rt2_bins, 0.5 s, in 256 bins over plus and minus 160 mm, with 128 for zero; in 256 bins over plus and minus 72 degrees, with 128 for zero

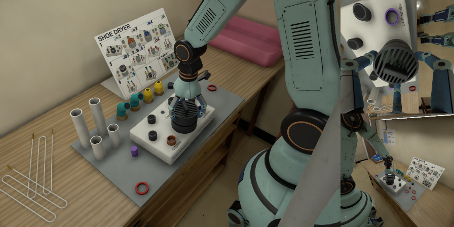R 359 -11 139, 1 0 -100, -73 68 0, 90, tips 0 -56 147, 44 25 146, -46 27 147. Base. Camera 2 531 756, 44 -56 -70, -78 -62 1

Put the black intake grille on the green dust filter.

0 130 129 128 128 129 25 119 128 128 128 128 128 128 128 128 128 128 128 128
